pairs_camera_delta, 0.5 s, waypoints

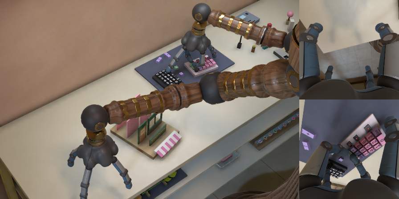R 198 -168 2166, -8 71 70, 49 64 -60, 10, tips 0 -14 162, 128 0 170, 0 16 163, -128 0 171. L -172 253 1579, -3 70 71, 39 -65 65, 195, tips 0 110 179, 110 0 179, 0 -110 179, -110 0 179. Base. Camera 1469, 3 -70 -72

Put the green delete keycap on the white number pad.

R: position x=+0 y=+0 z=-1 grip=+8 thumb thumb_x=+0 thumb_y=-3 thumb_z=+0 index index_x=+2 index_y=+0 index_z=-2 middle middle_x=+0 middle_y=+4 middle_z=+0 ring ring_x=-2 ring_y=+0 ring_z=-1 | L: position x=+0 y=+0 z=+0 rotation rx=+0.1 ry=+0.0 rz=+0.0 | base forward=+0 left=+0 turn_left=+0.0
